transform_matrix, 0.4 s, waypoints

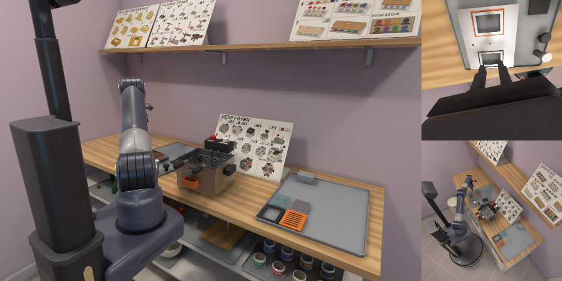R 465 489 171, 2 0 -100, 8 -100 0, 28. Base. Camera -376 -580 563, 78 55 -31, 57 -82 0
matrix: 0.997 0.079 0.020 0.465 0.079 -0.997 -0.003 0.489 0.019 0.005 -1.000 0.171; gripper: 0.028
base: 0.000 0.000 0.000

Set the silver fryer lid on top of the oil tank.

matrix: 0.880 0.474 0.010 0.473 0.474 -0.880 0.002 0.489 0.010 0.003 -1.000 0.144; gripper: 0.081
